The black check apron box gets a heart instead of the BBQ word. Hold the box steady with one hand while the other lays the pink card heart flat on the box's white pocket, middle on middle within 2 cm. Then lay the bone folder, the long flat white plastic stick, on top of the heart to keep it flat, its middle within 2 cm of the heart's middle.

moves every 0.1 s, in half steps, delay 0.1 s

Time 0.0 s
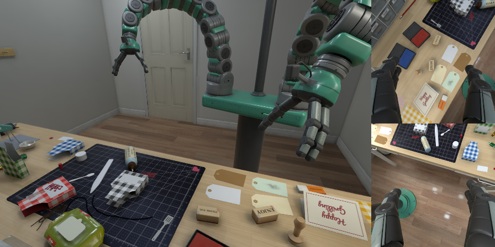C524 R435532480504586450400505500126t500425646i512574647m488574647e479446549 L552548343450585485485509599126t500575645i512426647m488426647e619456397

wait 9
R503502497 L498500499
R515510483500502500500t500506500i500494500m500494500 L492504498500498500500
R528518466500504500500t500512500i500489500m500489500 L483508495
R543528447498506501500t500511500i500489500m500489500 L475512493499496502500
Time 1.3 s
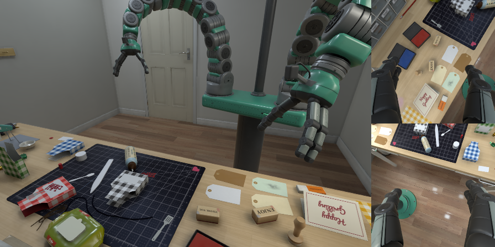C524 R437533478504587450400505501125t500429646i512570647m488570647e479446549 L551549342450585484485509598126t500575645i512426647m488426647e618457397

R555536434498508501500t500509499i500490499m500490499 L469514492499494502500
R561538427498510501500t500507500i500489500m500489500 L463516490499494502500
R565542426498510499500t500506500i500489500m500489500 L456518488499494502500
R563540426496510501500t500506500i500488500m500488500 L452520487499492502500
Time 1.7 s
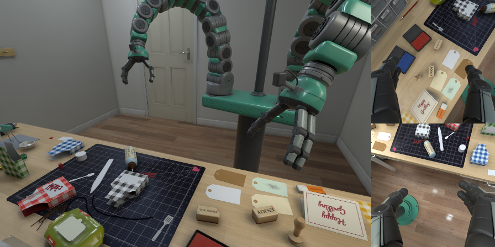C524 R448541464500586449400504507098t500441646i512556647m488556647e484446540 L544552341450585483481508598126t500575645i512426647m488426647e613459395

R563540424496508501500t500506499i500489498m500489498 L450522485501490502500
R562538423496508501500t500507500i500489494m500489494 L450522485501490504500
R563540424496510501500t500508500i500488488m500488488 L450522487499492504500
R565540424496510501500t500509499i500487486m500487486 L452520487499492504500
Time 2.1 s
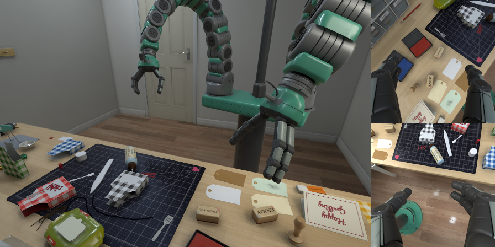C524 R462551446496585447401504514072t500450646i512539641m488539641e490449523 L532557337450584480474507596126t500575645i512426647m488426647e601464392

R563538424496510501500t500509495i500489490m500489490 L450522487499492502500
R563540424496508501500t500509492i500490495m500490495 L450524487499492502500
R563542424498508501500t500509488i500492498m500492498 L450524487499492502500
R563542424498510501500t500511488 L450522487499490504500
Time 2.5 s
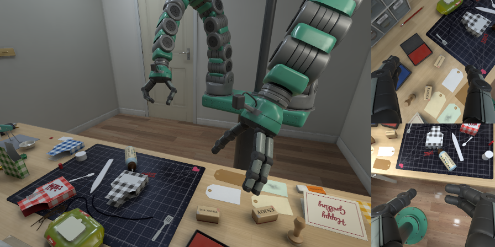C524 R474558432492584446402504520050t500460640i512527631m488527631e495452511 L523561335450584478470507595126t500575645i512426647m488426647e593467391

R563542424496510501500t500510492 L450520485499490504500
R563542424496510501500t500508496 L452522485499492504500
R562544423496510501500t500506499 L450522487499492502500
R561548425496510501500t500495503 L456520488499492502500
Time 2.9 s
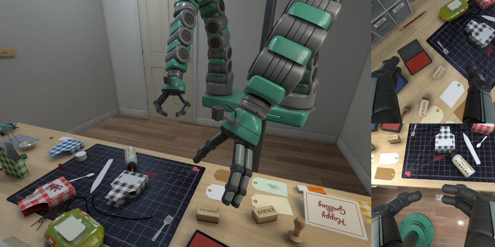C524 R488568414487583446404503528033t500473629i512523630m488523630e507458487 L511566331450583475463506593126t500575645i512426647m488426647e580474390

R559552426498510501500t500503500 L459518491499494502500
R556554428502506501500 L467516491499494502500
R556558430509502498500 L471514492499496502500
R552560435511500497500 L477508494499496502500
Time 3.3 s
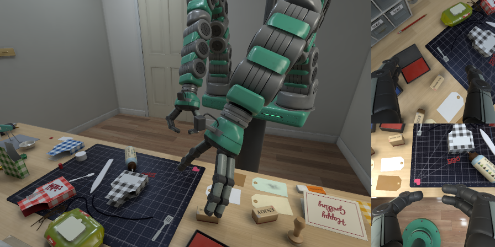C524 R498578401485584448405503532032t500474630i512523630m488523630e516464472 L504569330450582473459506591126t500575645i512426647m488426647e574477389

R547556440511498497500 L483506495
R534548455509500496500
R525534469507500498500
R512520485
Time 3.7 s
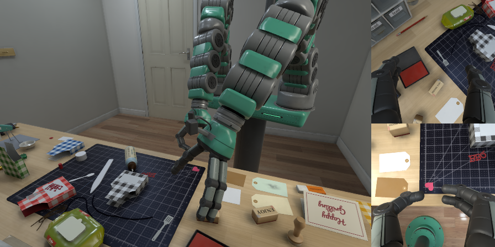C524 R507589391487588455405502533031t500476629i512523630m488523630e528474455 L501570329450582472458506591126t500575645i512426647m488426647e571480389

R503508495
hold
R500498500
R500500500501500498500
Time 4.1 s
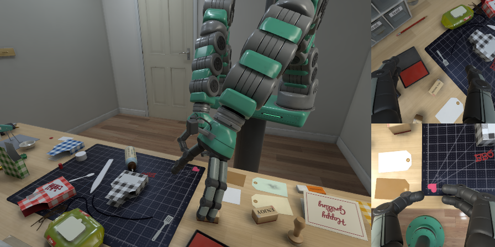C524 R508591389487589455405502532031t500476629i512523630m488523630e530476452 L501570329450582472458505591126t500575645i512426647m488426647e571480389

R499504498507500498500
R497508495516500496500
R496512491524500494500
R495514486529500491500
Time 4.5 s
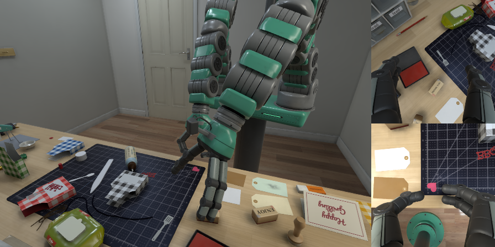C524 R508592389489592462405502533031t500476629i512523630m488523630e531477450 L502570329450582472458505591126t500575645i512426647m488426647e571480389

R499520489534498490500
R500524492534498488500
R499522489534500490500
R496520491532500490500
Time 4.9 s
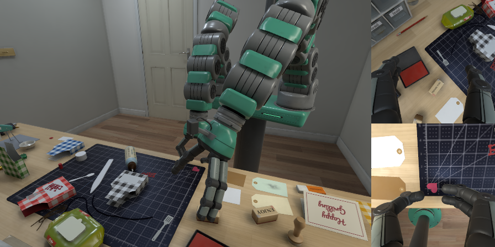C524 R508596387495599484405500532031t500476629i512523630m488523630e532484442 L502570329450582472458506591126t500575645i512426647m488426647e571480389

R496522493525500492500
R495524495514500493500
R497522497507500498500
R498516499
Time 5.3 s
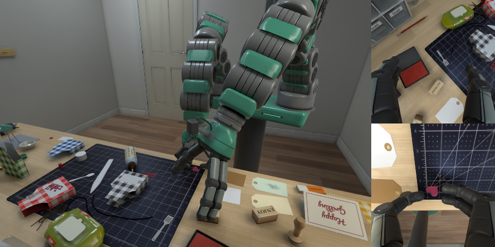C524 R507601386499600500405500532031t500476629i512523630m488523630e522494435 L501570329450582472458506591126t500575645i512426647m488426647e571480389

R500512500
R500510500
hold
hold
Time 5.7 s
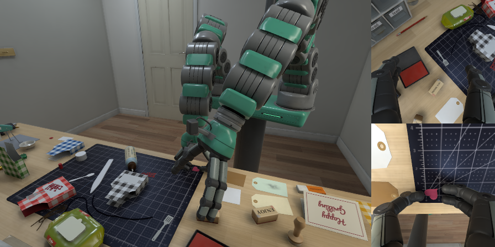C524 R507603386499600500405499532030t500476629i512523630m488523630e521495435 L502570329450582472458505591126t500575645i512426647m488426647e571480389

R501504498
R501506498
R500506500
Ri500500501m500500501
hold
Rt500500501
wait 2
Rt500505501i500496501m500496501
hold
R502508501i500495500m500495500
Rt500503500i500495500m500495500
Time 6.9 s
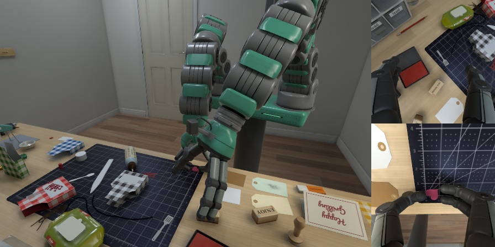C524 R507603386499600500405499532024t500479629i512520631m488520631e521495435 L502570329450582472458505591126t500575645i512426647m488426647e571480389

Ri500495500m500495500
Rt500502500i500495500m500495500
Rt500503500i500495500m500496500
Rt500500499i500499500m500499500
R500508500t500501499i500499499m500499499
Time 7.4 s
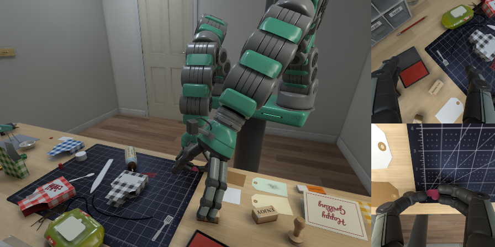C524 R507603386499600500405499532019t500480629i512516631m488516631e522495435 L502570329450582472458505591126t500575645i512426647m488426647e571480389

hold
Rt500503500i500498500m500498500
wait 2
R496490499498500499500 L487506503
R490470497496500501500 L472510505
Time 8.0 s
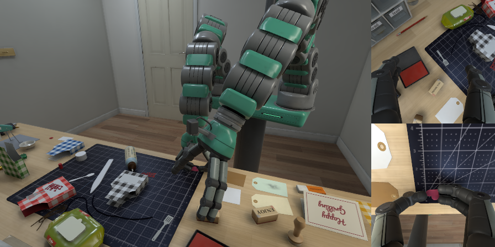C524 R507603386499600500405499532019t500480629i512516630m488516630e521495435 L502570329450582472458505591126t500575645i512426647m488426647e571480389

R475446491491500504500t500503499i500497499m500497499 L456516509
R460434485485500509500 L447522511500498500500
R434442476481500509500 L438526515
R415464469479500511500 L432526515
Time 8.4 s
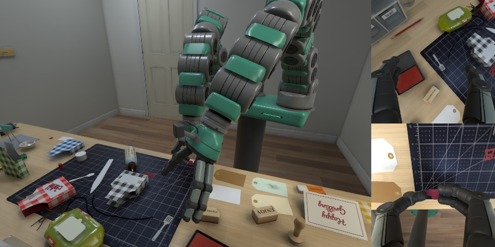C524 R501592383496600492405499532018t500480630i512516631m488516631e521486439 L492574331451582472457505590126t500575645i512426647m488426647e561485391

R403486466479502511500 L428526514499500502500
R402496464479502511500 L429530517
R400502463479500509500 L434534516
R400506465481500509500 L437532512
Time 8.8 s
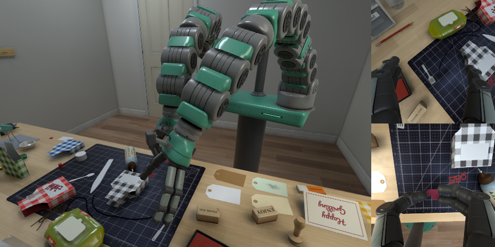C524 R483588377489597479406497534018t500480630i512516631m488516631e512487441 L479579334450582472457505590126t500575645i512426647m488426647e553491393

R404508464480500511500 L445534512
R414510467481500509500 L456536509
R434512474483500508500 L467526506
R453512481488500507500 L476518504
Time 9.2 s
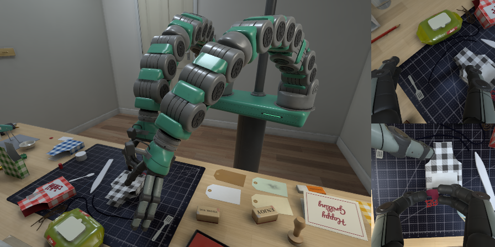C524 R461590369483593466406495534018t500480630i512516631m488516631e497494442 L467587337450582472457505590126t500575645i512426647m488426647e542501394

R478506490
R491502496 L498506501
hold
hold
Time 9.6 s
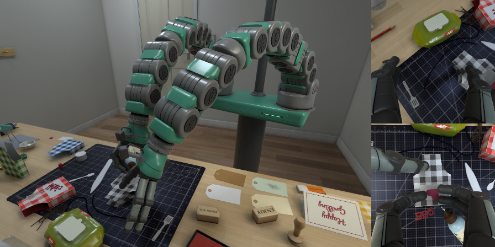C524 R457591367481591463406494534018t500480630i512516631m488516631e495495442 L465589337450582472457505590126t500575645i512426647m488426647e541503394

R502506499507500496500 L501512502
R501510498517500492500 L501520502
R498516499521500489500 L501522502
R498516499520502489500 L500514500
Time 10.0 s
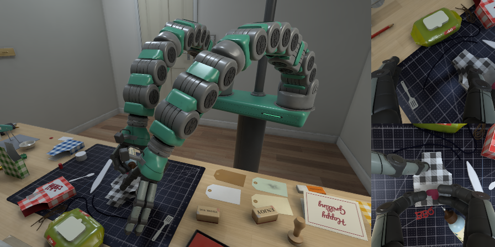C524 R457592367483593468406495534018t500480630i512516631m488516631e493498440 L465591337450582472457505590126t500575645i512426647m488426647e541504394

R498512499512502493500 L500508500
R502514501
R501506498
hold
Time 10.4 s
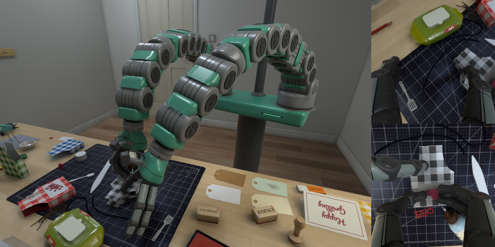C524 R457595367488597477406497534018t500480630i512516631m488516631e488503438 L465592337450582472457504590126t500576645i512426647m488426647e541505394

R500500500
Lt500499501
Ri500498499m500498499
Rt500501500i500499500m500499500 Lt500498501
Rt500499500i500501500m500501500
Rt500498500i500502500m500502500
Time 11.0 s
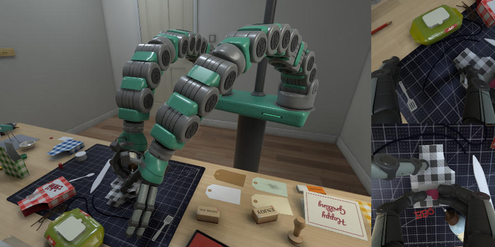C524 R457596367488596477406497534018t500480630i512516631m488516631e488504438 L465592337449582472457504590126t500576646i512426647m488426647e541505394

Rt500497500i500503500m500503500
Rt500494500i500507500m500507500
Rt500496500i500507500m500507500 Lt500498500
hold
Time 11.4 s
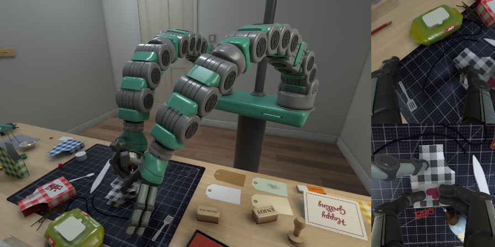C524 R457596367488596476406497534027t500476630i512520631m488520631e488504438 L465592337449582472457504590126t500575646i512426647m488426647e541505394

hold
hold
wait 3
R498490499500498500500
R498480501499498502500 Lt500498501
